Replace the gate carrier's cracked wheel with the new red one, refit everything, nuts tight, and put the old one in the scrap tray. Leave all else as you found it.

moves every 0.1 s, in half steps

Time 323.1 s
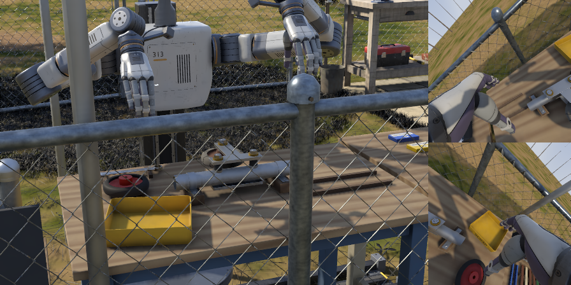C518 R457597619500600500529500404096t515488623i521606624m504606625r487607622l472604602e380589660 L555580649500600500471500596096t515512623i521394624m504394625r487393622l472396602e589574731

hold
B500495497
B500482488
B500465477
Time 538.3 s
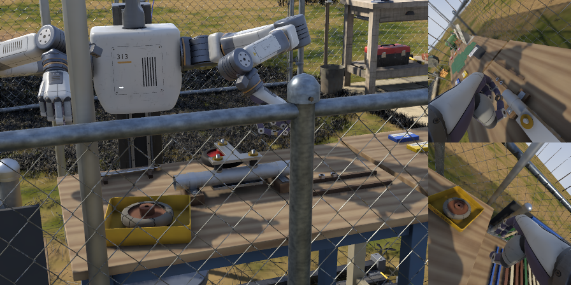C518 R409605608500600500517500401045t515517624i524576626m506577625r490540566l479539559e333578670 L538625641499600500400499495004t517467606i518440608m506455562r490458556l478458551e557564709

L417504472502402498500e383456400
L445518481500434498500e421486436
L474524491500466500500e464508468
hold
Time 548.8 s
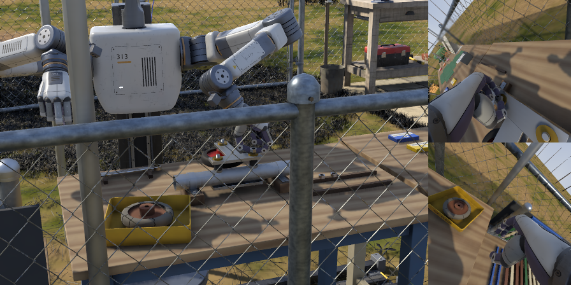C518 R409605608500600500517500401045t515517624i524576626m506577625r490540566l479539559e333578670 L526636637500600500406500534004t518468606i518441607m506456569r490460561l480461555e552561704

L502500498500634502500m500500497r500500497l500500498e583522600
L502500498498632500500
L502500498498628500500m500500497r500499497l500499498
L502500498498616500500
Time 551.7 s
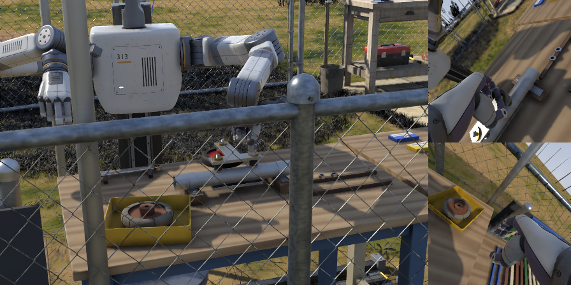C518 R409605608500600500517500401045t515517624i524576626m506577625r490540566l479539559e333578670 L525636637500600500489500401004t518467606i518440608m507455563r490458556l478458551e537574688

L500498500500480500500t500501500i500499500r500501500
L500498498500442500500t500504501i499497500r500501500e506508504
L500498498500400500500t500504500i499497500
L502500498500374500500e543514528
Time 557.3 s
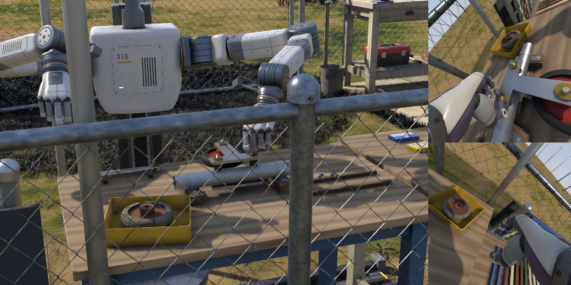C518 R409605608500600500517500401045t515517624i524576626m506577625r490540566l479539559e333578670 L526636636500600500550500586004t518467606i518440608m507455563r490458556l478458551e571576731

L500500498500590500500
L500500498500598500500
L500500498502612500500
L498500498502626502500e447518398
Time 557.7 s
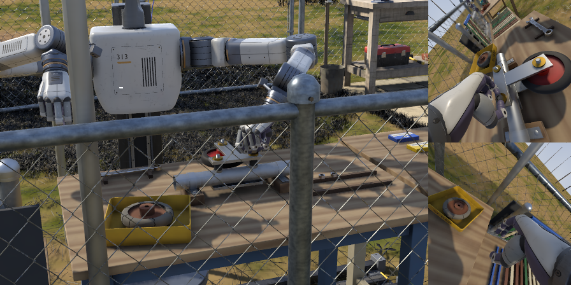C518 R409605608500600500517500401045t515517624i524576626m506577625r490540566l479539559e333578670 L526636636501600499592499539005t518467606i518440608m507455563r490458556l478458551e568582721

L498500498502632502500
L498500500502634502500e418504384
L498500500502634500500
L498500502502632500500
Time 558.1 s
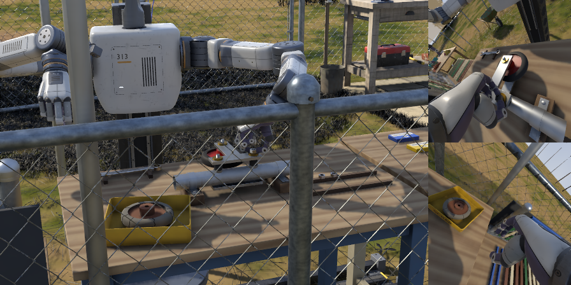C518 R409605608500600500517500401045t515517624i524576626m506577625r490540566l479539559e333578670 L526636636500600499589499455005t518467606i518440608m507455563r490458556l478458551e554584701

L498500502502626498500e418490424
L498500502502620498500e425460440
L498500502502624498500e432438455
L500500502502622498500e449440472
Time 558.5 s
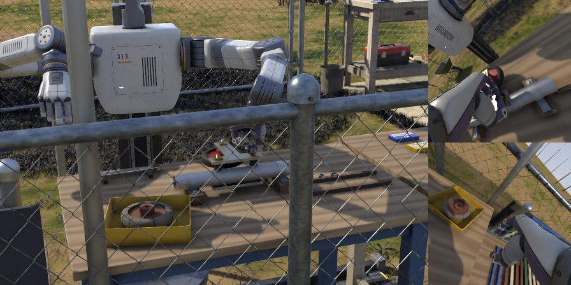C518 R409606608500600500517500401045t515517624i524576626m506577625r490540566l479539559e333578670 L525636636499600499528499404004t518467606i518440607m507455563r490458556l478458551e541578690

L500500502502590498500
L502500500502542498500
L502500500
hold
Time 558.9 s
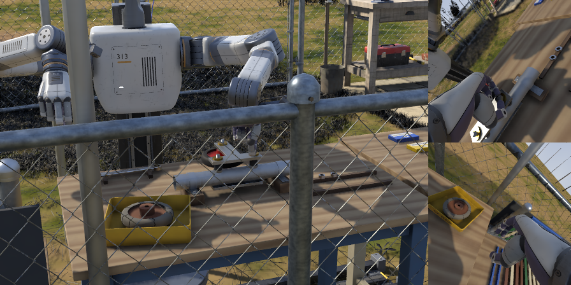C518 R409605608500600500517500401045t515517624i524576626m506577625r490540566l479539559e333578670 L525636637499600500489500401005t518467606i518440607m507455563r490458556l478458551e537574688

hold
L500498500500494500500t500497499i501504499
L500498500500482500500t500499500i500501500
L500498498500442500500t500502500i500498500e506508504
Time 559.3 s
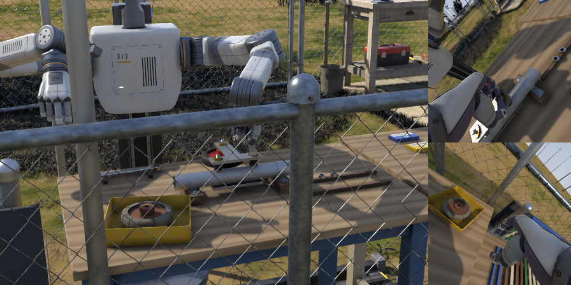C518 R409605608500600500517500401045t515517624i524576626m506577625r490540566l479539559e333578670 L525636637500600500497500400005t518468607i518439608m507455563r490458556l478458551e537574688

L500500498500400500500t500504500i499496499
L502500498500374500500e543512528
L504500498500368500500t500502500
L504498498500368500500m500500501r500500501l500500501e577498564
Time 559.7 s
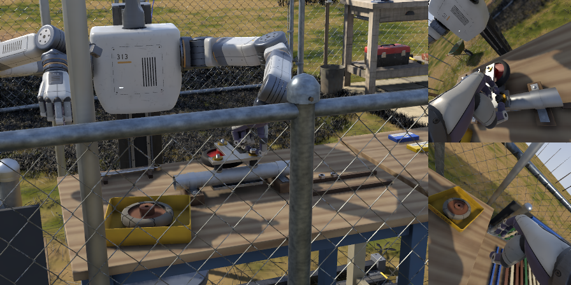C518 R409605607500600500517500401045t515517624i524576626m506577625r490540566l479539559e333578670 L526636636501600500570499428011t518471606i518436607m507455563r490458556l478458551e544576692

L502498498500366502500m500501503r500501502
L502498500498366502500m500501505r500500503e591486602
L502498500498366502500m500502507r500501503l501502503
L504498502498364500500m500501507r501503504l501501503e574474615
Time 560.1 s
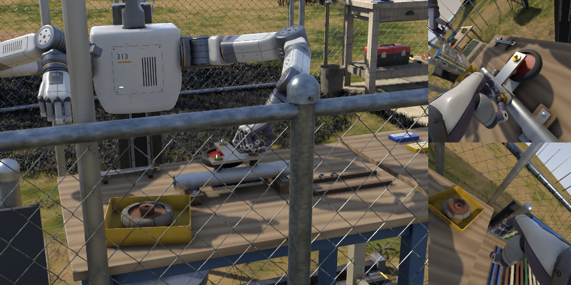C518 R409605607500600500517500401045t515517624i524576626m506577625r490540566l479539559e333578670 L526636636501600501600499508010t518471606i518435607m507457569r490459559l478460554e560574709

L502498502498368500500r501503504
L500498502498384500500m500500503r500502503l500500502e536460588
L498498502496398502500r500500502
L500500500498410500500m500500502r500500502l500500502e502440544
